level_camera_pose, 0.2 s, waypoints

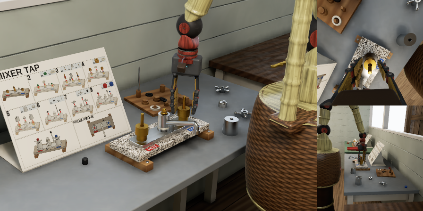R 115 703 1605, 0 100 0, 98 0 -22, 50. Base. Camera 810, 2 40 92, 100 -4 0
R529676651500600500598500478050 B500500500

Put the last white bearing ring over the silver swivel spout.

R529674651500600500598500478050
